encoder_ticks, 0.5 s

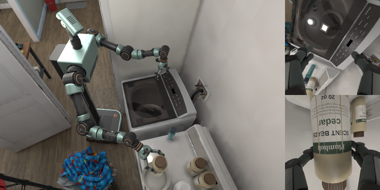R joints 19 47 78 9 -37 -52, 670 -658 273, 81 -48 -34, 52 86 1, 82, tips 0 -51 145, 12 49 147, -12 47 146. L joints 70 -15 43 0 -109 -124, 680 62 295, 4 -11 -99, 74 67 -4, 100, tips 0 59 145, 12 -58 147, -12 -58 146. Torso joints 856. Camera 575 -887 1320, -4 58 -82, 100 8 1
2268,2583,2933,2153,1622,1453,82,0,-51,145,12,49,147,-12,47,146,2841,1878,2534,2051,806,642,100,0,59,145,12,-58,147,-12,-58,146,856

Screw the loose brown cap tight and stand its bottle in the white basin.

2308,2568,2856,2091,1630,1490,67,0,-13,138,12,18,143,-12,15,141,2840,1878,2537,2051,805,642,100,0,59,145,12,-58,147,-12,-58,146,857
